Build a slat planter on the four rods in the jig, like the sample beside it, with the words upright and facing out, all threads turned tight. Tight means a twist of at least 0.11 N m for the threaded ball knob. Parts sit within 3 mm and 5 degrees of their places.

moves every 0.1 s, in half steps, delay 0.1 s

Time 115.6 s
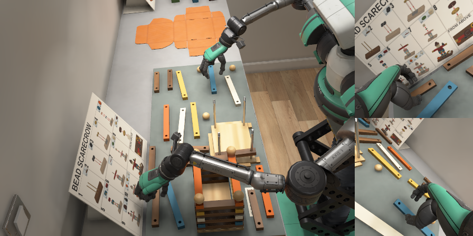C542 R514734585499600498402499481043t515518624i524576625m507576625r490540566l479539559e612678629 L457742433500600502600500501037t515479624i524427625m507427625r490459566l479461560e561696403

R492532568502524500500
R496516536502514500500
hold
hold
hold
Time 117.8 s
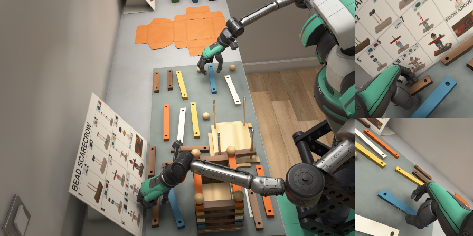C542 R512740596499600499400499497043t515518624i524576625m507576625r490540566l479539559e614676629 L457751433500600501600500502031t515476624i524430625m507430625r490459566l479461560e561700404

Lt500497500i500504500m500505500
Li500504500m500505500
Lt500497500i500504500m500505500
Lt500497500i500504500m500505500
Lt500497500i500505500m500501500
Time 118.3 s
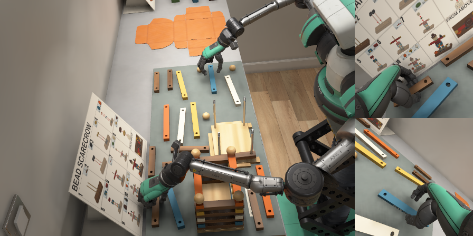C542 R512740596499600499400499497043t515518624i524576625m507576625r490540566l479539559e614676629 L456751433500600501600500501022t515473624i524435625m507437626r490459566l479461560e561700405

Lt500501500i500505500
Lt500497500i500501500m499503499
Lt501487497i499505498m499508497r500500498l500500498
Lt502476492i498508496m499512495r500500497l500500497
Lt502473490i498511495m499513494
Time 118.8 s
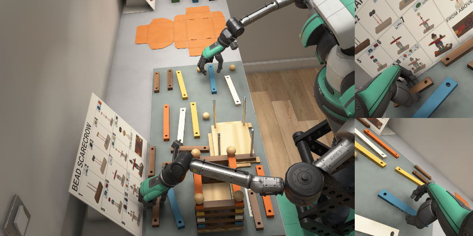C542 R512740596499600499400499497043t515518624i524576625m507576625r490540566l479539559e614676629 L456750433500600501600500502018t515472625i524439625m506439626r490459566l479461559e561700405

Lt502475491i498511496r500500497l501500497
Li498512496m499514494l502502499
Lr500500498
hold
Lt502475491m500513494l501501501
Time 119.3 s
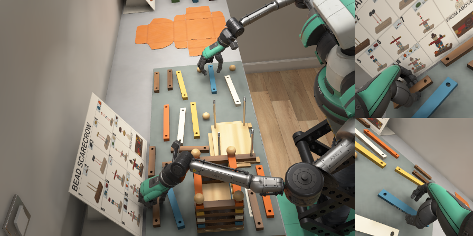C542 R512740596499600499400499497043t515518624i524576625m507576625r490540566l479539559e614676629 L457751433500600501600500502016t516471624i523439625m505440625r490460562l480462556e561700405

hold
hold
hold
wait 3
L506468506500504500500
L514434516500508500500e502472484
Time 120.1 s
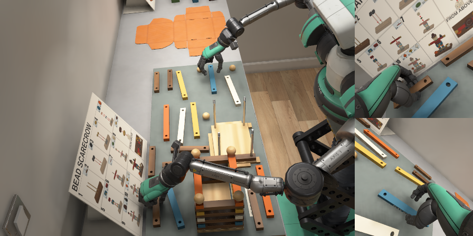C542 R512740596499600499400499497043t515518624i524576625m507576625r490540566l479539559e614676629 L456751433500600501600500502016t516471624i523439625m506440625r490460562l480463557e561700405

L530406536500518500500
L548402552500528498500
L554396560500534498500
L556396560500536500500
L556396562502536500500
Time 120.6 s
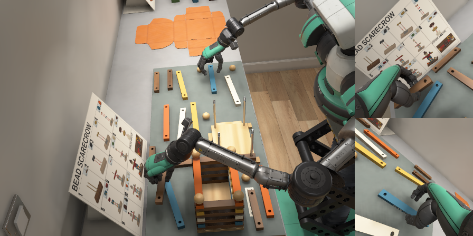C542 R512740596499600499400499496043t515518624i524576625m507576625r490540566l479539559e614676629 L465729443501600501599500484016t516471624i523439625m506440625r490460562l480463557e563693400

L558400564502538498500e498466496
L562414572500540498500e494466502
L570434580500546498500
L578462590500550500500
L584486596502554500500
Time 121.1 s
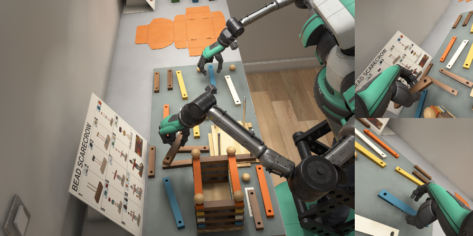C542 R512740596499600499400499496043t515518624i524576625m507576625r490540566l479539559e614676629 L480707460501600501588500452016t516471624i523439625m506440625r490460562l480463557e563686398

L588502598500556498500
L588504598500556498500
L588502600500556498500
L588502602502556498500
L588502600502556500500e474506540
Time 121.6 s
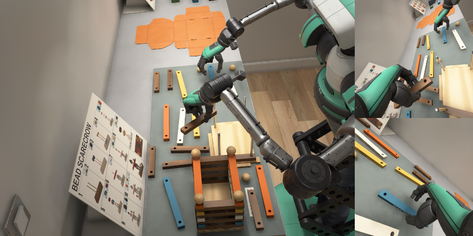C542 R512740596499600499400499497043t515518624i524576625m507576625r490540566l479539559e614676629 L503705487501600500551500414016t516471624i523439625m506440625r490460562l480463557e559689404

L588502598502556500500e472504546
L586502598500556500500e470504556
L584504594500554498500
L564512574502540498500
L542520546502526500500
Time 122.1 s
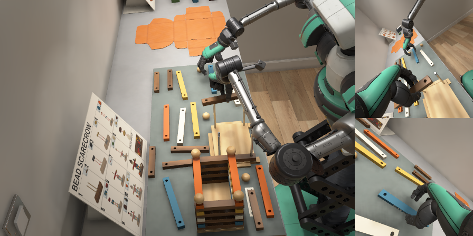C542 R512740596499600499400499497043t515518624i524576625m507576625r490540566l479539559e614676629 L523706510501600500510500400016t516471624i523439625m506440625r490460562l480463557e553690415

L520516520502512500500
hold
hold
hold
L498500500
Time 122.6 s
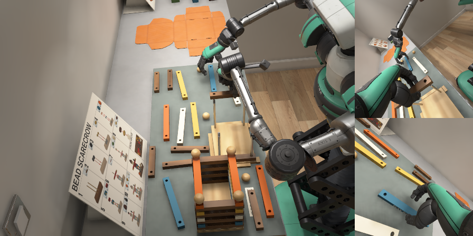C542 R512740596499600499400499496043t515518624i524576625m507576625r490540566l479539559e614676629 L528709516502600501498501400016t516471624i523439625m506440625r490460562l480463557e551692420

L498504500498500500500
L500510500494500500500
L500512502494502502500
L500510502494502502500
L502510502
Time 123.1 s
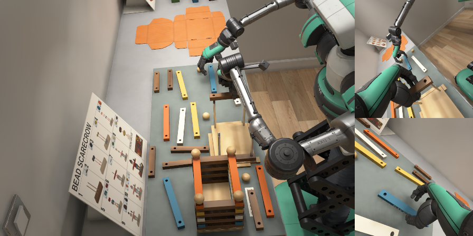C542 R512740596499600499400499497043t515518624i524576625m507576625r490540566l479539559e614676629 L528711517501600498497498400016t516471624i523439625m506440625r490460562l480463557e551692420

L502512500
L502512500
L500512498
L500512500
L500512500
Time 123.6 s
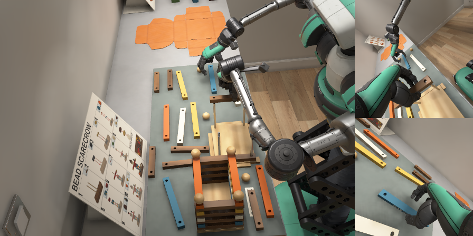C542 R512740596499600499400499497043t515518624i524576625m507576625r490540566l479539559e614676629 L528714516501600496497496400016t516471624i523439625m506440625r490460562l480463557e551693421

L502510502
L500508500
L498504500
L498504500
L500504500
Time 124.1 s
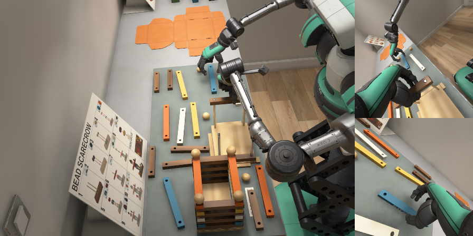C542 R512740596499600499400499497043t515518624i524576625m507576625r490540566l479539559e614676629 L528716517501600497497497400016t516471624i523439625m506440625r490460562l480463557e551694420

L500504500
hold
hold
L502508498504500500500
L502516496508500500500
L502528496506502500500
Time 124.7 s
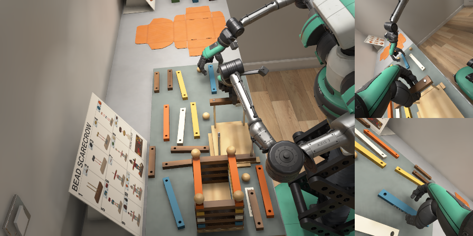C542 R512740596499600499400499496043t515518624i524576625m507576625r490540566l479539559e614676629 L528718517501600498497498400016t516471624i523439625m506440625r490460562l480463557e552696419

L500538498
L502554500
L500564500e510522490
L500568498
L500568498
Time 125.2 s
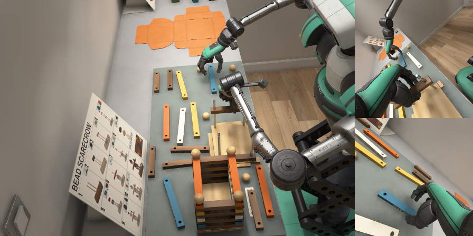C542 R512740596499600499400499497043t515518624i524576625m507576625r490540566l479539559e614676629 L528729516501600500496500400016t516471624i523439625m506440625r490460562l480463557e554701417

L502568500
L502566500
L500552500
L500536500
L500516500
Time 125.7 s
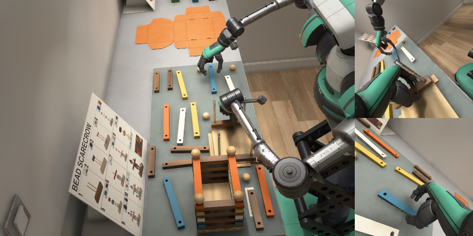C542 R512740596499600499400499496043t515518624i524576625m507576625r490540566l479539559e614676629 L528746516501600500496500400016t516471624i523439625m506440625r490460562l480463557e557708416

hold
L500500498
hold
R500502500t500503500i500498500m500497500
R500514500t500505500i500496500m500495500
R500526500
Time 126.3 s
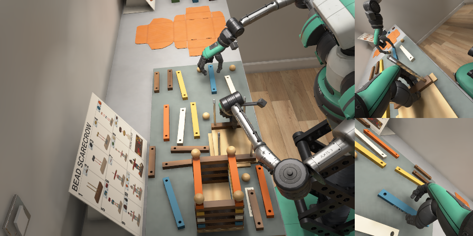C542 R512740596499600499400499497041t515519624i524575625m507574625r490540566l479539559e614676629 L529747516501600500496500400016t516471624i523439625m506440625r490460562l480463557e558709416

R500534500t500504500i500496500m500495500
R500534500t500504500i500496500m500495500
R500528498m500495500
R500520498t500504500i500497500m500495500
Rt500504500i500497500m500495500
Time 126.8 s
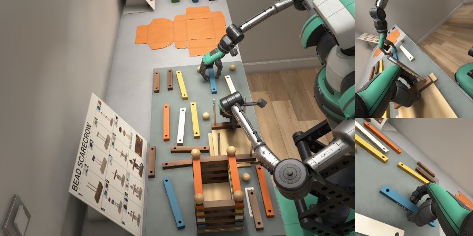C542 R512748596499600499400499496028t515525624i524569625m507567625r490540566l479539559e613678629 L529747516501600500496500400016t516471624i523439625m506440625r490460562l480463557e558709416

R500502500t500504500i500497500m500495500
Rt500504500i500497500m500495500
Rt500499500i500497501m499500500
Ri500497501
Ri500496500m500500499
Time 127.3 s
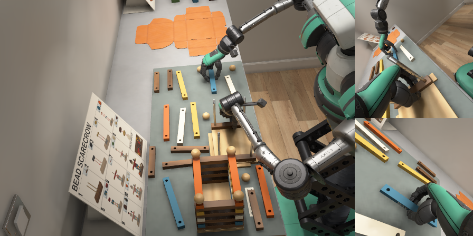C542 R512749596499600499400499496021t515527625i524565626m506563626r490540566l479539559e612678629 L529747516501600500496500400016t516471624i523439625m506440625r490460562l480463557e558709416

Ri500494500
Ri500494500
Rt500504499i499498499m500499500
Rt501515496i499495497m500495498r500501498l500501499
Rt502525492i498491496m499490496r500500497l501500497
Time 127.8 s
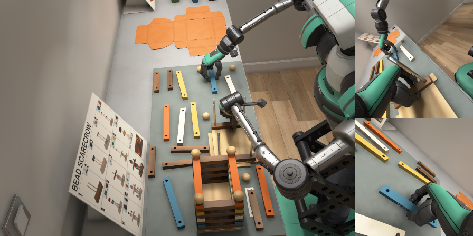C542 R512749596499600499400499497020t515527624i524561626m506562625r490540566l479539559e612678629 L529747516501600500496500400016t516471624i523439625m506440625r490460562l480463557e558709416

Rt503526491i498488495m499489495l501501497
Rt503524492r500500497
Ri498487495l502498500
Ri498487496
Rr500500499
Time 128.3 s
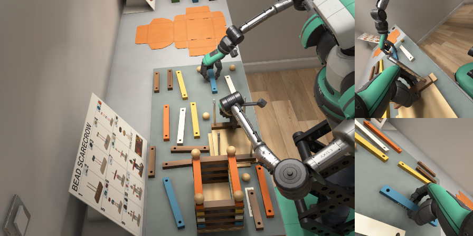C542 R512749596499600499400499497016t515529624i524561625m506561624r490540562l480538556e612678629 L529747516501600500496500400016t516471624i523439625m506440625r490460562l480463557e558709416

Rl501499501
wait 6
R500498500 Lt501486496i499507498m500507497l500501500
R500492498 L500494500t500499500i500501500m500501500l500500501
R504470486 L500468500t500501500i500499500m500499500l500499500
R508446468 L500434498t500501500i500498500m500499500l500499500
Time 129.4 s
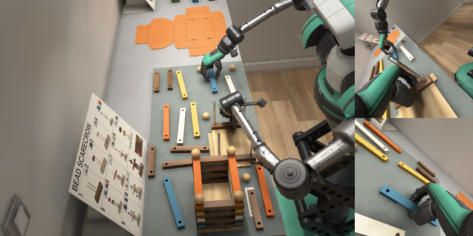C542 R512747595499600499400499497016t515529624i524561625m506561624r490540561l480537557e613678629 L528746516501600500496500400019t516473625i523438625m506439626r490460561l480464557e557708416

R516432438 L496402492500498500500t500501500i500498500m500498500
R524430410 L492386482500494500500t500502500i500498500m500498500e486446494
R528430394500500500500 L480384466500490500500t500507500i500492500m500490499r500500502l500499501e490442482
R526430392 L468394448500486500500t499510500i500489500m500487499
R526432390 L456416426500480498500t499508500i500490500r500500502
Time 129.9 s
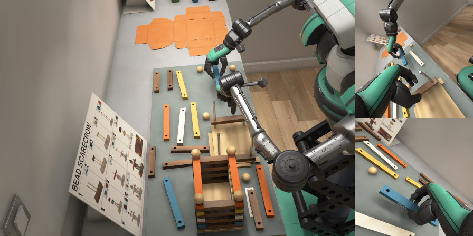C542 R517731577499600499400499497016t515529624i524561625m506561624r490540561l480537557e612678629 L526721511500600500501500400030t516477625i523432625m506432625r490460562l479463557e555698415

R526430392500502500500e424532488 L448432412500476498500r500500502l500499501
R528430392e408534480 L442452402500472498500t500501500r500500502
R526430392e390532466 L440464396500472500500r500500502
R528436390e376530450 L436474394498470500500l500499501
R526438388e368518432 L436476394498470500500
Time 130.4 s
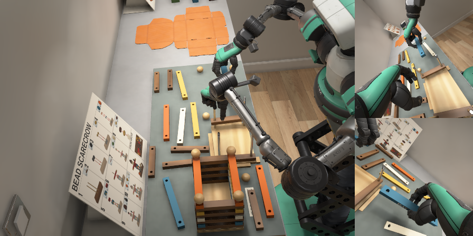C542 R524714549499600499400499498016t515529624i524561625m506561624r490540561l480537557e592687625 L512707488501600501523501403044t515483624i523424625m506424625r490460565l479462559e560691403

R528452384500500498500e366510414 L436484392500470498500
R530464380e376488404 L436484392500470500500
R532476374500502500500e394448404 L436486392500470500500
R532484372e412418400 L438490392498470500500
R532498374e432404398 L438498392500470500500
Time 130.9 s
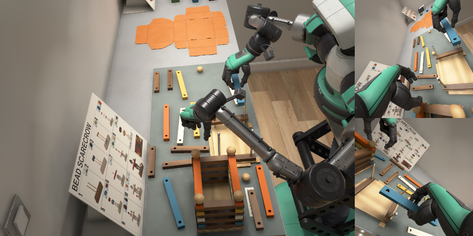C542 R532704519499600499400499499016t515529624i524561625m506561624r490540561l480537557e561685604 L496703460502600501548500412044t515483624i523424625m506424625r490460566l479461559e567688395

R532512380e452404400 L438508394500470500500
R524524408e470432420 L438524396500472502500
R516528440e482468446 L442540402498474500500
R508522474498500498500 L452544422498478500500
R500504492 L464528448498484502500
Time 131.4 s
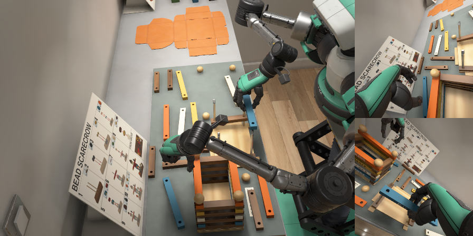C542 R538709495499600500400499499016t515529624i524561625m506561624r490540561l480537557e549666581 L481709433502600502568499427044t515483624i523424625m506424625r490460566l479461559e569688392

L484516474498490502500
L496504490
L500498498500500500500
hold
hold
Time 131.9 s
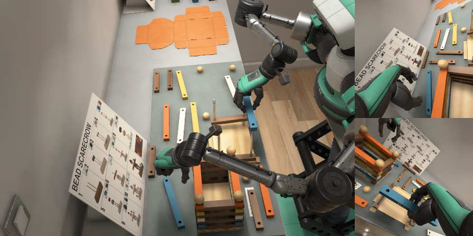C542 R538709495500600499400500499016t515529624i524561625m506561624r490540561l480537557e549666580 L477712428502600501572500431044t515483624i523424625m506424625r490460566l479461559e569689392

hold
hold
L502498502
hold
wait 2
R502502500500500502500
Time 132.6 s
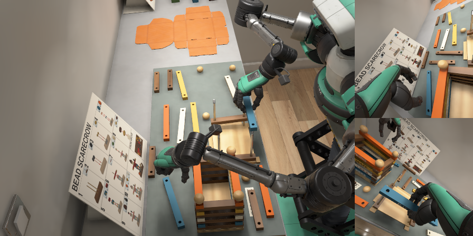C542 R538709495500600499400500499016t515529624i524561625m506561624r490540561l480537557e549666580 L477712428502600501572500431044t515483624i523424625m506424625r490460566l479461559e569688392

R502506500498502506500
R502510498498502510500
R500512498
R502512500
R502512500 L500498500
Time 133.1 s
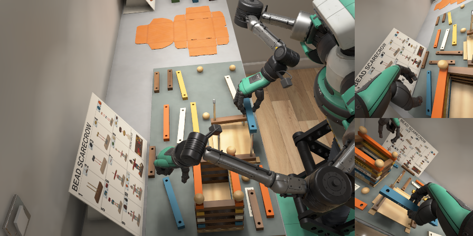C542 R538711495495600498400495500016t515529624i524561625m506561624r490540561l480537557e548667580 L477712428502600501572500431044t515483624i523424625m506424625r490460566l479461559e569688392

R500510500
R500510500
R500512500
R502512500
R502510500
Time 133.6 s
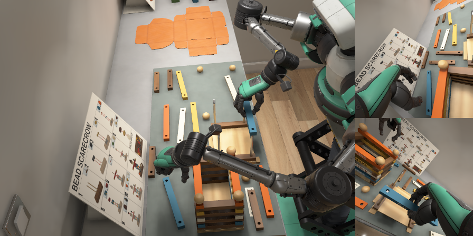C542 R538714495495600498400495500016t515530624i524561625m506561624r490540561l480537557e548668580 L477711428502600501572500431044t515483624i523424625m506424625r490460566l479461559e569688392

R502506502
R500504502
R500504502
R502504500
R502502500
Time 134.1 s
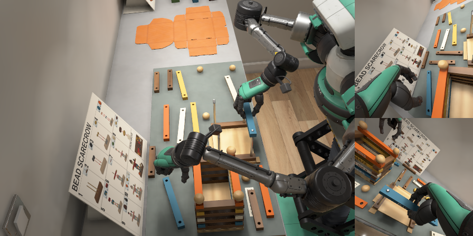C542 R538716495495600498400495500016t515530624i524561625m506561624r490540561l480537557e548669580 L477711428502600501572500431044t515483624i523424625m506424625r490460566l479461559e569688392

hold
hold
hold
R500506500500500498500
R498516500498500494500
R498528500
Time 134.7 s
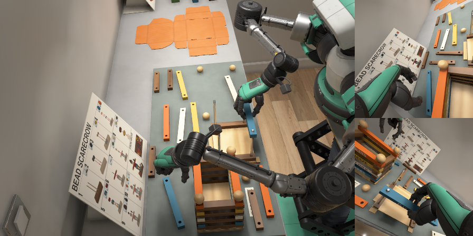C542 R538717495496600498400496500016t515530624i524561625m506561624r490540561l480537557e548669580 L477711428502600501572500431044t515483624i523424625m506424625r490460566l479461559e569688392

R498534500
R500544500
R502554500e498516496
R502558500e498520496
R502558500e498524494
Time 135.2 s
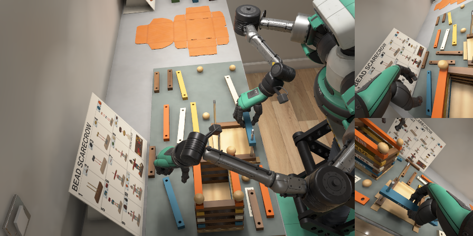C542 R538728495498600497400498500016t515530624i524561625m506561624r490540561l480537557e547674580 L477711428502600501572500431044t515483624i523424625m506424625r490460566l479461559e569688392

R500560500
R500556500
R500544500
R500528500
R500514500
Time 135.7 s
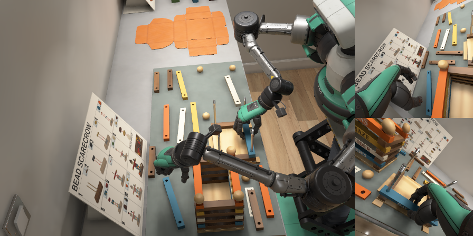C542 R538741495498600497400498500016t515530624i524561625m506561624r490540561l480537557e547681579 L477712428502600501572499431044t515483624i523424625m506424625r490460566l479461559e569688392

hold
hold
R500498500t502518495i498490497m500492497l500499500 L500478500
R500492500t501506499i499497499m500497499l500499500 L500456500
R500466502t500499500i500501500m500501500l500501500 L500446502
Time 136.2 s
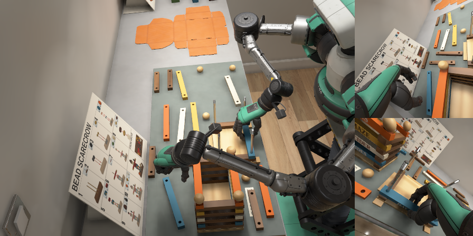C542 R537742495498600497400498500017t515529624i524561626m506561625r490540561l480536557e547682579 L477709428502600501572500431044t515483624i523424625m506424625r490460566l479461559e569688392

R496436508t500499500l500501500e504466516 L502456502
R478410526500498500500t500499500i500502500m500502500e516454540 L502474500
R458396546t500499500i500502500m500502500l501500500e530452562
R450390556t500495500i500508500m500506500r500500502l500500501e540450568
R450394558t500490500i500513500m500511500l500501501
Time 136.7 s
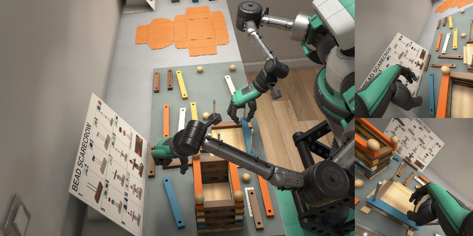C542 R532723501498600497400497499022t515527624i524564626m506564625r490540561l480537557e550674586 L477702428502600501572500431044t515483624i523424625m506424625r490460566l479461559e567685394

R446406564m500511501l500502502
R436426574r500500502l500502502
R426464584502498498500m500503500l500501501
R418500590r500500502
R418528592r500500502
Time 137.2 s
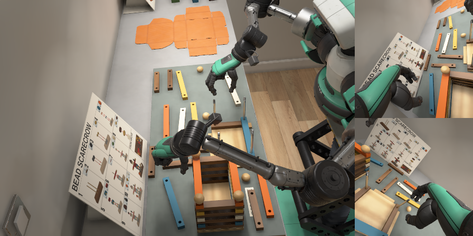C542 R516706519499600498400499498044t514517624i524576626m506576625r490540564l479539559e561669602 L477702428502600501572500431044t515483624i523424625m506424625r490460566l479461559e567684394

R420538592
R420542592500498502500e538522536
R420544592
R420544592
R420544590500500500500
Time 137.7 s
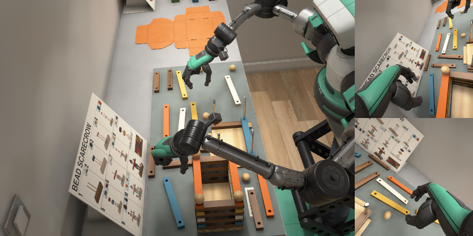C542 R493716545498600497400498497044t514517624i524576626m506576625r491540566l479539559e572677614 L477702428502600501572500431044t515483624i523424625m506424625r490460566l479461559e567684394

R420544590
R420544590500498500500
R420544590
R420542590e484510488
R420542590e476508482
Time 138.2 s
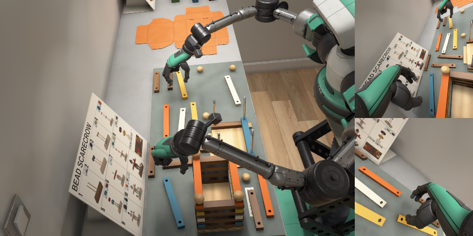C542 R474727566499600497400499496044t514517624i524576626m506576625r491540566l479539559e572681614 L477702428502600501572500431044t515483624i523424625m506424625r490460566l479461559e567684394

R418542588502500502500
R418544588
R420542584500498500500
R436534570
R454524550
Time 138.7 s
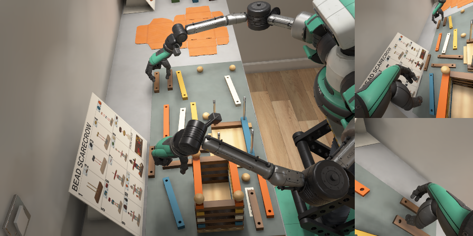C542 R454737589500600498400500495044t514517624i524576626m506576625r491540566l479539559e563685607 L477702428502600501572500431044t515483624i523424625m506424625r490460566l479461559e567684394

R474512524
hold
R498500498502500502500
hold
hold
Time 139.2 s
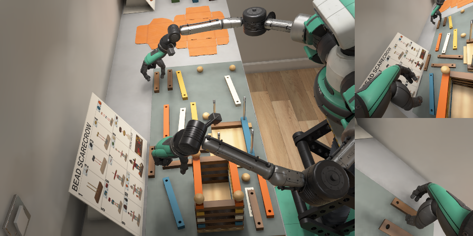C542 R449740594499600498400499495044t514517624i524576626m506576625r491540566l479539559e558687600 L477702428502600501572500431044t515483624i523424625m506424625r490460566l479461559e567684394

R500498498
hold
R500496498
R500496498
hold
hold
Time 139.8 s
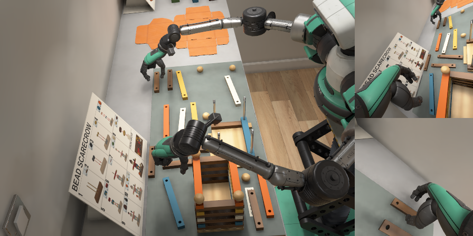C542 R449739594499600499400499495044t514517624i524576626m506576625r491540566l479539559e558687600 L477702428502600501572500431044t515483624i523424625m506424625r490460566l479461559e567684394

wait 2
L500502502498494496500
L500508506496486490500
L498516510494478484500
L498520512490468478500
L496522514486456474500
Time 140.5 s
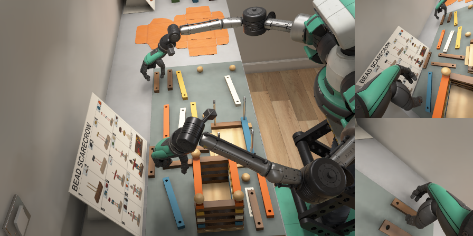C542 R449739594499600499400499495044t515517624i524576626m506576625r491540566l479539559e558687600 L477705430513599498581489442044t515483624i523424625m506424625r490460566l479461559e565683396

L494520514482444474500e476476528
L492518512478436478500e474472532
L490514510474430484500e474474536
L486508506472426492500e472476540
L484500502470422500500e476474540
